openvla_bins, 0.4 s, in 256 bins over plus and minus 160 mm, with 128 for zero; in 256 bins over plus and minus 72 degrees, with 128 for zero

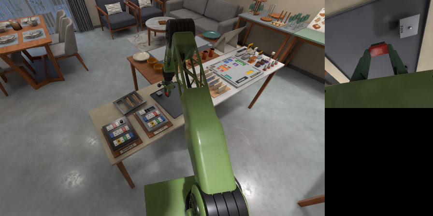R 46 -126 1331, 0 65 76, -62 -60 52, 44. Head -11 49. Camera 987, 0 -66 -75

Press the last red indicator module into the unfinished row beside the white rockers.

75 155 81 128 129 130 90 128 128
